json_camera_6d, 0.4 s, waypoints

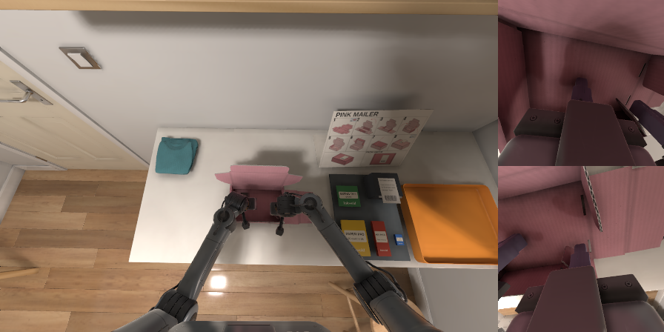R 134 204 872, 0 32 95, 100 3 -1, 0. L 8 180 913, 26 21 94, 97 -5 -26, 0. Base. Head 0 69. Camera 932, 0 -36 -93
{"right": {"position": [0.134, 0.204, 0.872], "rotation": [0.033, -0.949, 0.315, 0.999, 0.030, -0.015], "gripper": 0.000}, "left": {"position": [0.008, 0.180, 0.913], "rotation": [0.013, -0.976, 0.218, 0.965, -0.045, -0.258], "gripper": 0.000}, "base": [0.000, 0.000, 0.000], "head": [0.001, 1.199]}

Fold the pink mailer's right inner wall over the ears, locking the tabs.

{"right": {"position": [0.180, 0.205, 0.872], "rotation": [0.034, -0.948, 0.316, 0.999, 0.031, -0.015], "gripper": 0.000}, "left": {"position": [0.004, 0.191, 0.923], "rotation": [0.018, -0.976, 0.218, 0.968, -0.037, -0.248], "gripper": 0.000}, "base": [0.000, 0.000, 0.000], "head": [0.001, 1.199]}
